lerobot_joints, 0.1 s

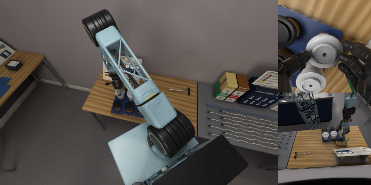R joints -8 63 -9 104 31 12 -7, 677 -1 154, 4 -2 -100, 94 -34 4, 58, tips 0 -42 174, 30 46 178, 0 40 177, -30 46 178. Torso joints 840. Base. Camera -1 169 1177, 47 -26 -84, -49 -87 0
{"j1.pos": -7.6, "j2.pos": 63.3, "j3.pos": -8.7, "j4.pos": 104.5, "j5.pos": 31.4, "j6.pos": 12.3, "j7.pos": -6.9, "grip.pos": 38, "thumb_x.pos": 0.0, "thumb_y.pos": -41.8, "thumb_z.pos": 174.4, "index_x.pos": 30.3, "index_y.pos": 46.0, "index_z.pos": 178.3, "middle_x.pos": 0.0, "middle_y.pos": 40.0, "middle_z.pos": 176.9, "ring_x.pos": -30.3, "ring_y.pos": 45.8, "ring_z.pos": 178.2, "t1.pos": 839.7, "forward.pos": 0.0, "left.pos": 0.0, "turn_left.pos": 0.0}

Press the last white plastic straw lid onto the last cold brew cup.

{"j1.pos": -7.6, "j2.pos": 63.5, "j3.pos": -8.5, "j4.pos": 104.7, "j5.pos": 31.5, "j6.pos": 11.4, "j7.pos": -6.9, "grip.pos": 52, "thumb_x.pos": 0.0, "thumb_y.pos": -52.0, "thumb_z.pos": 176.4, "index_x.pos": 30.3, "index_y.pos": 44.9, "index_z.pos": 178.0, "middle_x.pos": 0.0, "middle_y.pos": 50.0, "middle_z.pos": 178.9, "ring_x.pos": -30.3, "ring_y.pos": 44.8, "ring_z.pos": 178.1, "t1.pos": 839.0, "forward.pos": 0.3, "left.pos": 0.0, "turn_left.pos": 0.0}
